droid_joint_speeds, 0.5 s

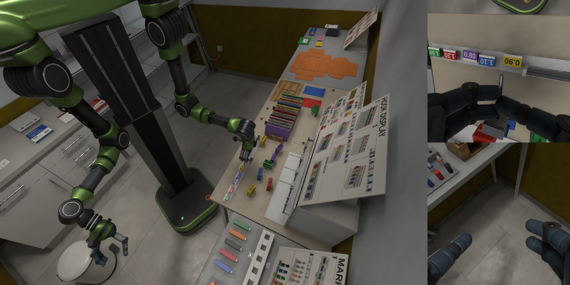R joints 46 -17 114 52 -85 50, 430 -399 195, 60 -22 -77, -34 -94 1, 64, tips 0 -41 145, 12 40 146, -12 40 146. L joints 18 -8 102 -21 -94 -87, 406 319 110, 15 -30 -94, -35 88 -33, 0, tips 0 5 127, 12 -7 130, -12 -7 130. Torso joints 811. Base. Camera 829 -101 996, -55 32 -77, 61 78 -12

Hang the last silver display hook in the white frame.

[0.00, 0.00, 0.00, 0.00, 0.00, 0.00, 0.49, 0.000, 0.000, 0.000, 0.000, 0.000, 0.000, 0.000, 0.000, 0.000, -0.30, 0.51, -0.39, 0.01, -0.24, 0.23, 1.00, 0.000, 0.000, 0.000, 0.000, 0.000, 0.000, 0.000, 0.000, 0.000, 0.000, 0.000, 0.000, 0.000]
